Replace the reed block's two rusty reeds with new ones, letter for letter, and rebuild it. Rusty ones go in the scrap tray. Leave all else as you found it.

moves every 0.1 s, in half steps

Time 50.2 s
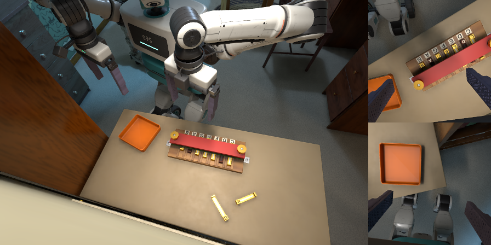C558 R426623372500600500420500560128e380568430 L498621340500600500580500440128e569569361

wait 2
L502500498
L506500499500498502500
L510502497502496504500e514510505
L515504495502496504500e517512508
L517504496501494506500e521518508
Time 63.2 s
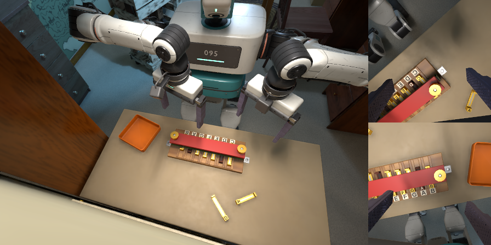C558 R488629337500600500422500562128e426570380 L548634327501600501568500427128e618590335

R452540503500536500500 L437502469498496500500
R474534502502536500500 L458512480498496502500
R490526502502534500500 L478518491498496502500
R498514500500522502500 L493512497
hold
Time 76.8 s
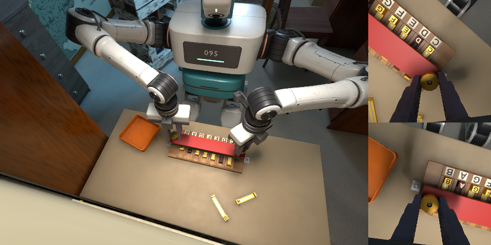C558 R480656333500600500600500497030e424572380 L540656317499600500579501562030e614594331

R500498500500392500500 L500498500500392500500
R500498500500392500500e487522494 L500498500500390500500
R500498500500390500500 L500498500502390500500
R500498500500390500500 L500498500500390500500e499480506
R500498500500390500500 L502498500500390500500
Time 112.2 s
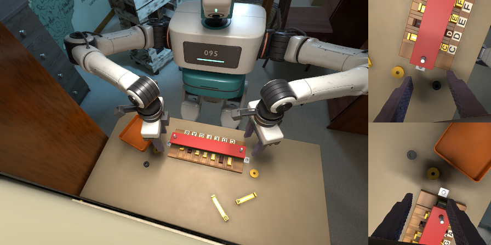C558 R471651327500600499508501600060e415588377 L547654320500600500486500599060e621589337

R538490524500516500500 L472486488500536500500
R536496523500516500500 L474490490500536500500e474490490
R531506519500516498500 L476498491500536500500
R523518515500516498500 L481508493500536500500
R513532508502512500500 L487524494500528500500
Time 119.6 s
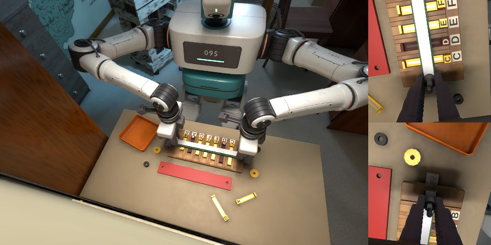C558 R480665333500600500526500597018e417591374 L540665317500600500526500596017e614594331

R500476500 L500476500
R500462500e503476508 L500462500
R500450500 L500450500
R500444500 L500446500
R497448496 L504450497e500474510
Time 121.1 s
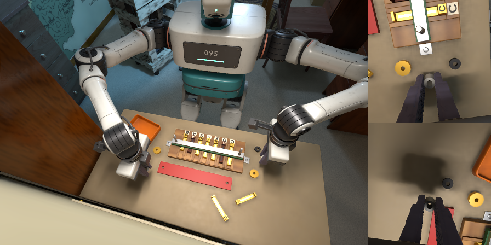C558 R454666302500600500526499597018e420596370 L561668311500600500526500596017e630599340

R478548473 L506534497
R488544486 L502532500
R495536493 L500528500
R498528498 L500524502
R500516500 L500514500
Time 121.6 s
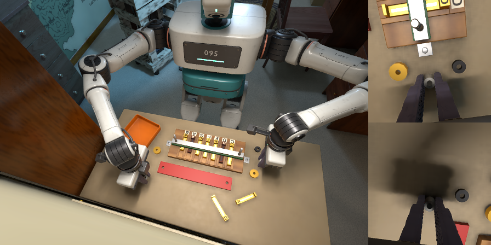C558 R451676299500600500526500597018e421602368 L561676311500600500526500596017e630602340

hold
hold
hold
R500500500500500500515 L500500500500500500515
hold
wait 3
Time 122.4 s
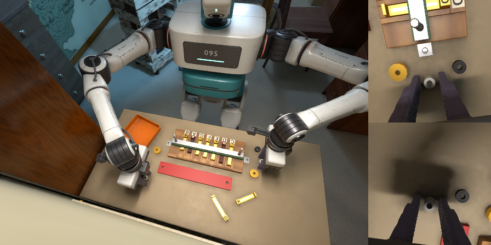C558 R451676299500600500526500597033e421602368 L561676311500600500526500596032e630602340

hold
R500496500 L500496500
R500488500 L500488500
R500476500 L500476500
R500462500 L500462500
R510450511 L496454501e496476503
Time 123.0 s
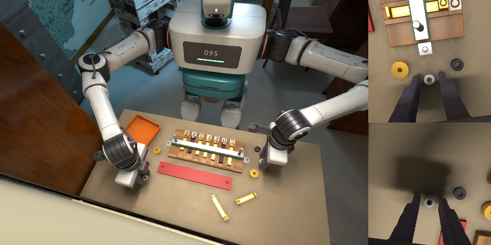C558 R451671299500600500526500597033e421600368 L561671311500600500526500596032e630601340

R525438529 L488450504
R540436547 L479450505
R549442557 L469454509
R554452564 L463458510
R557460568 L457462511
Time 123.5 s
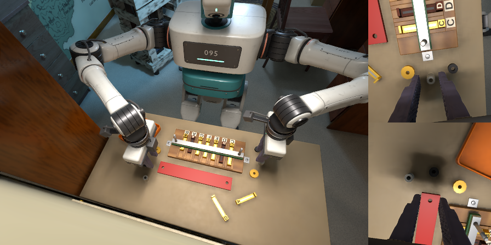C558 R462655312500600499526501597033e418591373 L555658313500600500526500596032e625594338

R559466570 L453466513
R562474571e502472512 L451472514
R559490568e503476510 L451482514
R554512563 L455498513
R539538545 L467524509
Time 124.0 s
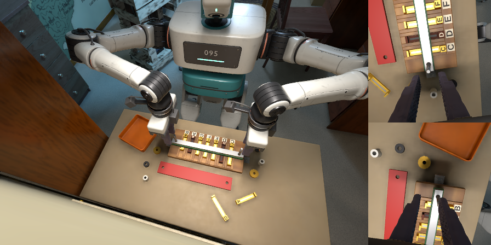C558 R478651331500600499526501597033e418585376 L542652316500600500526500596032e615589333

R517560520 L486554502e491512491
R503566504 L498566498
R500558500 L500558500
R500542500 L500542500
R500530500 L502528500
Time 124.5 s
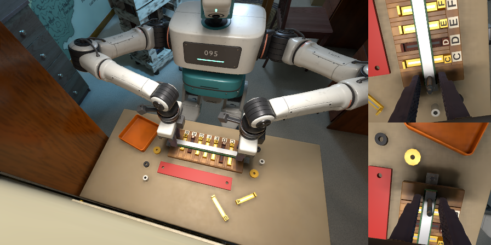C558 R480666333500600500526500597033e417591374 L540666317500600500526500596032e613594331

R500518500 L500516500
L500508500
hold
hold
R500500500500500500467 L500498500500500500467
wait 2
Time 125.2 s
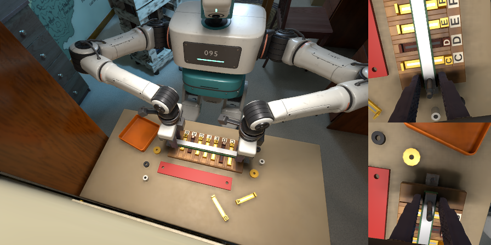C558 R480668333500600500526500597033e417592373 L540668317500600500526500596032e613595331

L500500500
hold
hold
R500498500 L500498500
R500486500 L500486500
R500470500 L500472500
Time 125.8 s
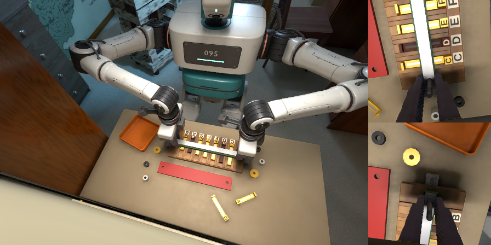C558 R480667333500600500526500597018e417592374 L540667317500600500526500596018e614594331

R500454500 L500456500
R500444500 L500444500
R500438500 L500438500
R497442494e507472507 L497442494
R480466465e508484501 L480466465
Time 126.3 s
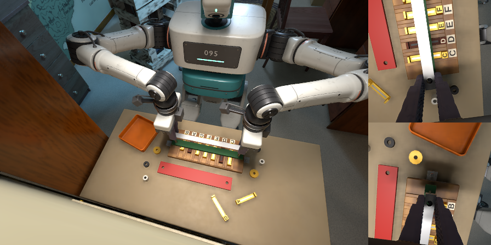C558 R480653333500600500526500597018e418585376 L540653316500600500526500596018e613589333

R463494431 L463494431
R455528418 L455528418e439508475
R456552424 L456552424
R464564437 L464564437
R474568451 L472568452
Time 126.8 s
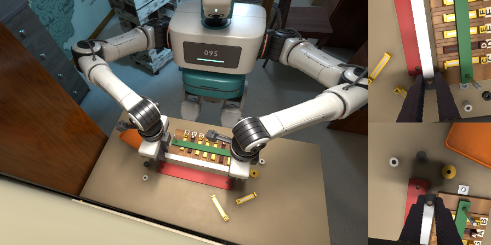C558 R469660314500600501526499597018e420592371 L529660298500600501526499596018e598592326

R485562468 L483564468
R491554483 L491554483
R497542494 L497542494
R500530498 L498530498
R500514500 L500514500
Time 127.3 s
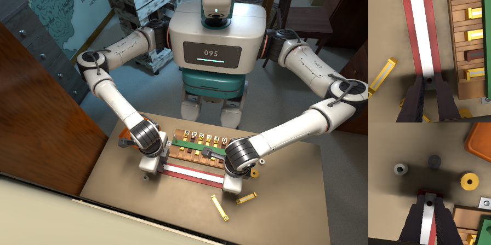C558 R467674309500600500526500597018e421599368 L527674293500600500526500596018e595599324

L500504502
hold
R500500500 L500500500
R500500500500500500521 L500500500500500500521
hold
L500500500
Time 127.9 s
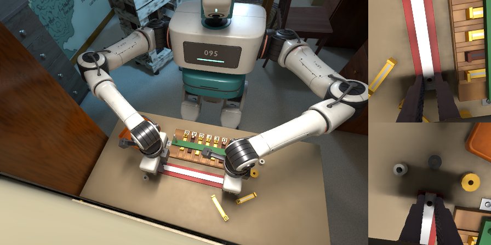C558 R467674309500600500526500597018e421599368 L527674293500600500526500597018e595599324

hold
hold
hold
R500498500 L500498500
R500484500 L500484500
R500466502 L500466500
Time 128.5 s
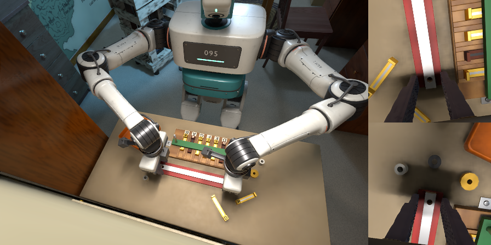C558 R467672309500600500526500597039e421599368 L527672293500600500526500597039e595599324

R503446508 L503444508
R508430515 L509428517
R519424531 L519426533e525460516
R528430548e497456519 L528430548e538460521
R534444566e493460521 L536444563e548470523
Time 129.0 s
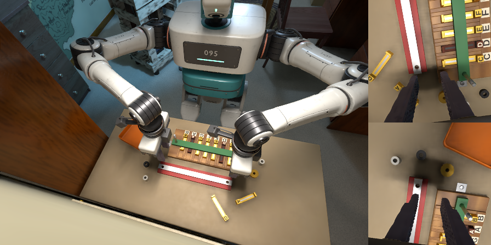C558 R472654318500600499526501597039e420589372 L531653302500600499526501597039e601590328

R540462573e493470521 L541462573e554480524
R540492573e492484515 L541492573e554494522
R536520565 L536520565e547506517
R522552539 L520554539
R508574513 L506576513
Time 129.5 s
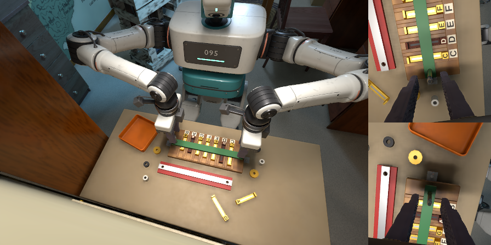C558 R480658333500600499526501597039e418586375 L540658317500600499526501597039e613589333

R500574500 L500574500
R500560498 L500558500
R500542500 L500540500
R500528500 L500528500
R500512500 L500514500
